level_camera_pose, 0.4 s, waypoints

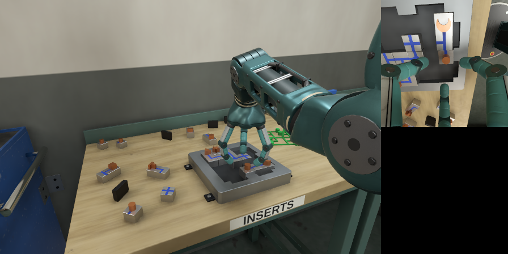R 127 279 501, -2 100 0, -22 -1 -98, 61, tips 0 -40 152, 33 19 152, -33 19 153. Base. Camera 366, -2 36 93, 100 5 0
R532570375498600500478499402061t500500500i500500500m500500500 B500500500

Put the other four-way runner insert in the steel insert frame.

R495570363499600500483500402066t500498500i503502500m497501500
